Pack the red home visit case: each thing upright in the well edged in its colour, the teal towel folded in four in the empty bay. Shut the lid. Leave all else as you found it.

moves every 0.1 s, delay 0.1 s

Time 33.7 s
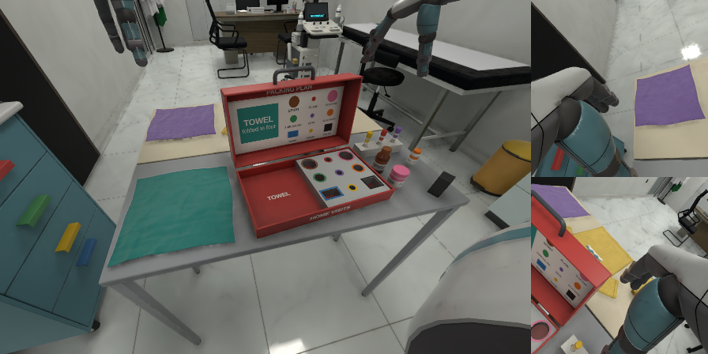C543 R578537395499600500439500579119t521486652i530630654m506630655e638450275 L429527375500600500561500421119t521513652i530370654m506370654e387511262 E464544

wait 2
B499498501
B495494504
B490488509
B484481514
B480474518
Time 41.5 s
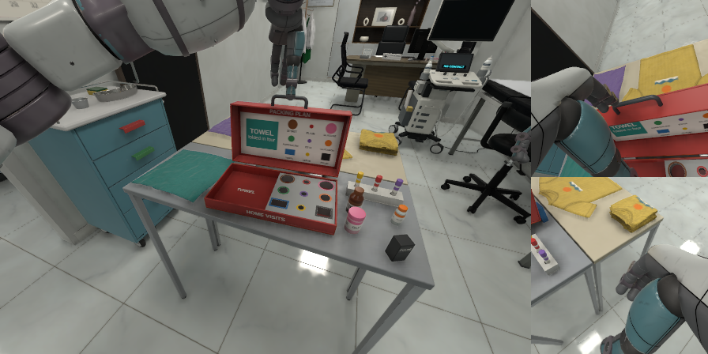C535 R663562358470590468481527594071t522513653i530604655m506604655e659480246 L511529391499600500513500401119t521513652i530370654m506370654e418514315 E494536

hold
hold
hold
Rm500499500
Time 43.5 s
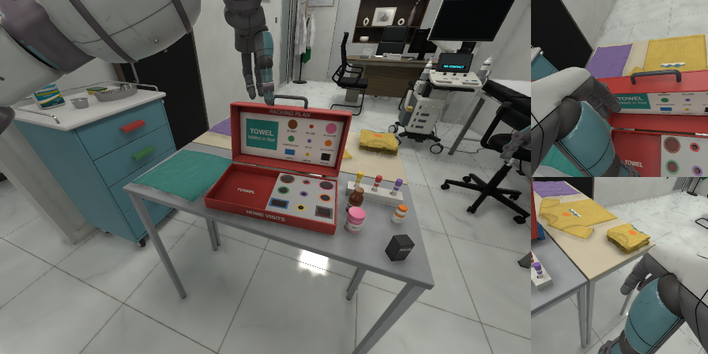C535 R659566361467594493480500598054t522506653i522606655m508554593e666488233 L495531377519598490527485405091t522498653i530387655m506386654e401518308 E494536

R490512506521500503500t500511500i500495500 L456506466489488487500t500489500i500511500m500511500
R491511506519500502500t500504500i500495500e511528477 L458505468490489488500t500488500i500511500m500512500
R491510504517500502500t500503500 L461505470490490488500t500489500i500511500m500511500
R492509503516500502500t500503500 L465504473491491489500t500498500i500501500m500501500
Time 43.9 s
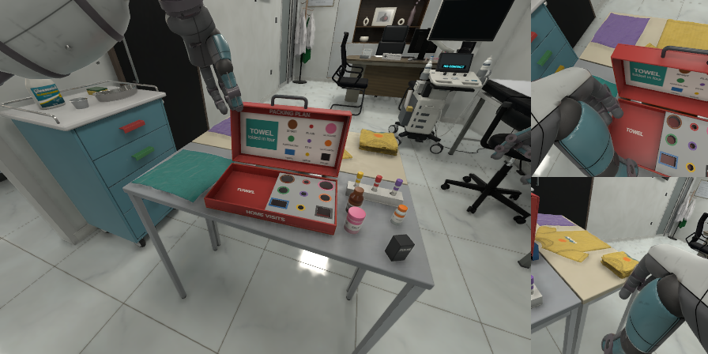C535 R654570364463591519481472594039t522517653i522598655m508554593e672500222 L479533363539591483538468413064t522485653i530400655m506400655e381524297 E494536

R493509503515500502500t500505500i500495500m500500499 L468503477492492490500t500488499i500508499m500504499
R494509504514500502500t500499500i499500500m500500499 L472503480492493491500t500501500i500503500m500502500
R494509504513500502500t500501500i500501500m500501500 L474503482492493492500t500498500m500504500
R492508504513500502500i500502500m500500501 L475503483493493492500t500492499i500506499m500504500
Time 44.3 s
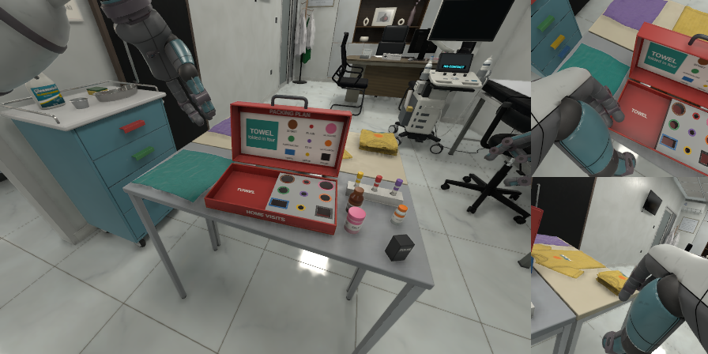C535 R651573367460584538482453586035t522519653i521595655m508554592e676512216 L468534354554582480541453422052t522478653i530406655m506404654e368531287 E494536

R491507504513501501500 L475502484493493492500t500499500i500499500m500501500
R489506504513501501500e503524494 L476503485493493492500i500499500
R485504506510503501500 L478502487494493492500
R480501507507505500500 L481502489495494493500
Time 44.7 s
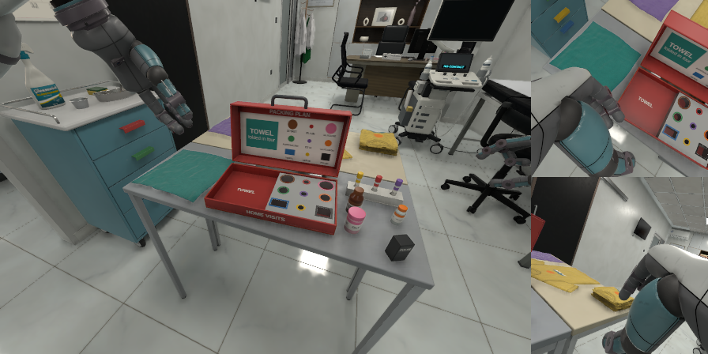C535 R647575369459575552484438577035t522520653i522596655m508554593e678523213 L459534347565573479543442431050t522477653i530407655m506406654e360536277 E494536

R477498507506506500500e501515497 L482502490495495494500e485505480
R475496507505507500500e501517497 L482502490494495494500t500501500e485503479
R467491509501510500500 L477502489493492491500
R455483512495514499500 L472502487491490488500
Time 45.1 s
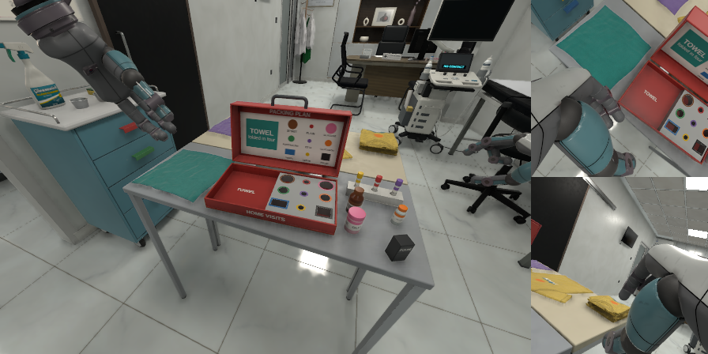C535 R637574372464571561491432573035t522520653i522596655m508554593e678530211 L452535342573565480542433439051t521478653i530406655m506406654e353538268 E494536

R447479515491515498500 L468503487490489487500
R445479517489513498500 L469502489490489487500
R448485523488508499500 L472502493490488488500
R450491528487501500500 L475501495490488487500
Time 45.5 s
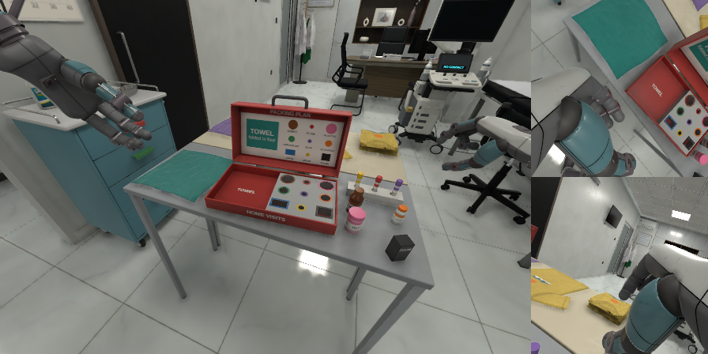C535 R618566378476579557504442581035t522520653i522596655m508554593e679530219 L441535338586548485538419454052t521478653i530406655m506406654e346542254 E494536

R455498533488493501500 L476501497490488487500
R459503535489487502500 L476501498490488487500
R465507534490484503500 L477500501490489487500
R469509532492482503500 L479500503490489487500
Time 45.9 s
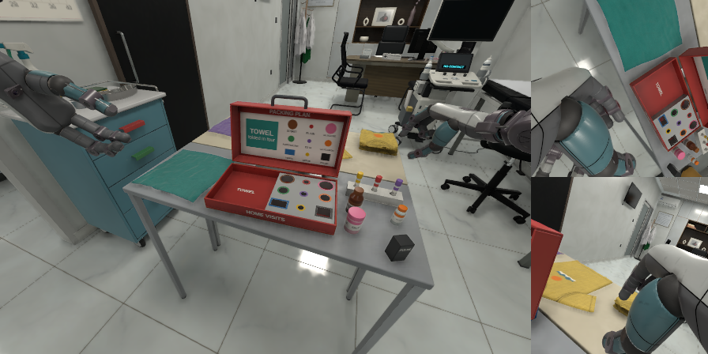C535 R599566389470587540495457590035t522520653i522596655m508554593e676537241 L432534336595531496528408472052t521478653i530406655m506406654e340545241 E494536

R473509530493481502500e486515547 L481499506490488487500
R474509528493481502500 L483498508490488487500
R474508525494481501500 L483498511490488487500
R474510522494481501500 L485498513490488487500
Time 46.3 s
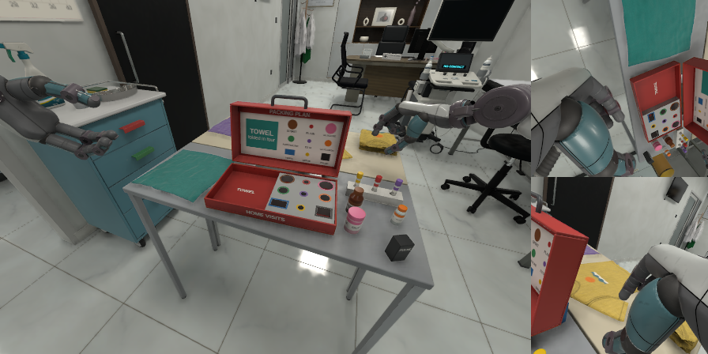C535 R587570400460589521472466590035t522520653i522596655m508554593e669545262 L424533339599513509514402488052t521478653i530406655m506406654e338546234 E494536

R475509520495481500500 L487498515489488487500
R476509518495480499500 L488497516489488487500
R477508515496480499500 L488496517490488487500
R478508513496480498500 L488496517490488487500
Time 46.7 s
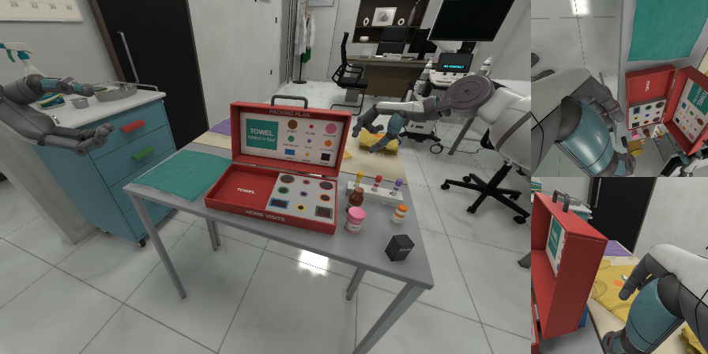C535 R576574406457590503448473581035t522520653i522596655m508554593e660551279 L419531346597497525496400504052t521478653i530406655m506406654e337547231 E494536

R479507511497480498500e471505539 L488496517490488487500
R479507510497480497500 L489497517490488487500
R479507509497480497500 L489496517490488487500
R479507509497480497500 L489496517490488487500
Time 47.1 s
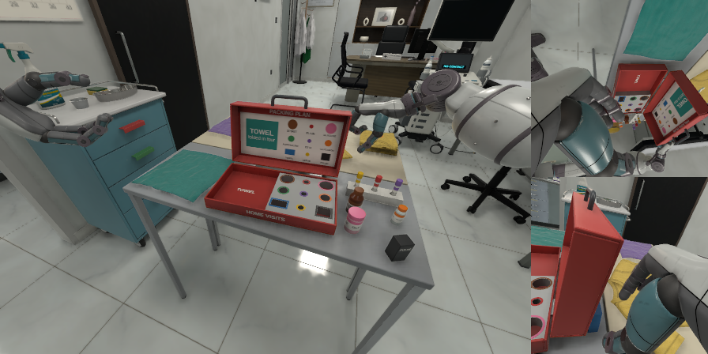C535 R568576410461591487427477564035t522520653i522596655m508554593e647554295 L414529354590484542476404515052t521478653i530406655m506406654e337549229 E494536

R479507510497480498500 L489496517490487487500
R478507510497480498500 L490496517490487487500
R478507509498480497500 L490495517490488487500
R479508508498481497500 L490495516490489488500
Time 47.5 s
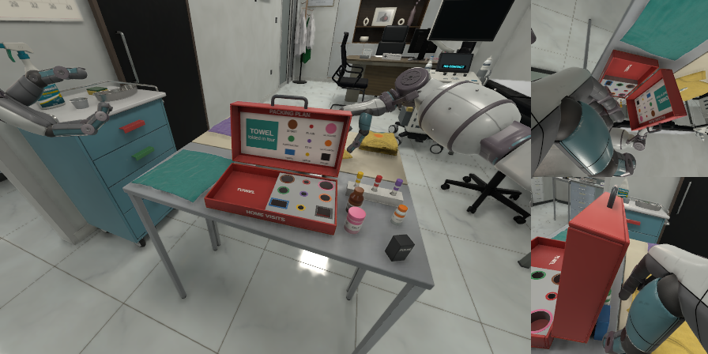C535 R560579412468591474411481542035t522520653i522596655m508554593e631555310 L409527361577476559456413521052t521478653i530406655m506406654e337549228 E494536

R482513504498485498500 L491496514492490490500
R486519499499491498500 L493497511494492492500
R493516497500496499500e495503503 L497498506496495495500
R498507498500499499500
